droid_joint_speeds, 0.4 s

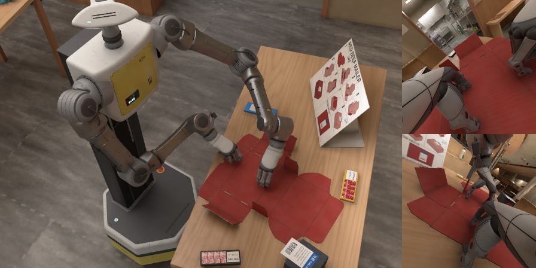R joints 19 -2 -77 88 -28 -84 87, 431 164 7, 16 10 -98, 99 -4 16, 30, tips 14 18 122, 17 81 124, 7 47 80, -11 44 72. L joints 36 41 -49 91 79 -57 -45, 602 162 18, 2 -1 -100, -14 99 -1, 76, tips 11 -5 134, 25 -97 135, 7 -98 135, -11 -97 131. Torso joints 823. Base. Camera 1035 -786 1592, -39 49 -78, 82 57 -5

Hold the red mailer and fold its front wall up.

[0.08, 0.02, -0.02, -0.01, 0.07, -0.01, 0.04, 0.80, 0.001, 0.005, 0.001, 0.000, 0.000, 0.000, 0.000, 0.000, 0.000, 0.000, 0.000, 0.000, 0.00, 0.00, 0.00, 0.00, 0.00, 0.00, 0.00, 0.25, 0.000, -0.004, 0.002, 0.000, 0.000, 0.000, -0.001, 0.003, 0.000, 0.000, 0.000, 0.000, -0.002, 0.000, 0.000, 0.000]
